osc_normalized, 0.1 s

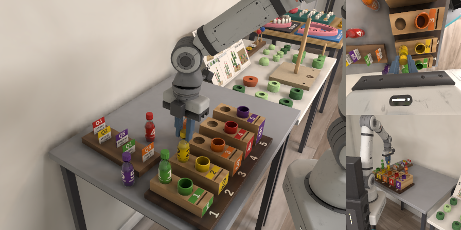R 476 -52 931, 1 0 -100, -84 53 -1, 21. Base. Camera 471 610 1417, 5 -84 -54, -100 -6 1

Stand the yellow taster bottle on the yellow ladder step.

[0.001, 0.000, -0.008, 0.000, 0.000, 0.000, 0.35, 0.000, 0.000, 0.000]
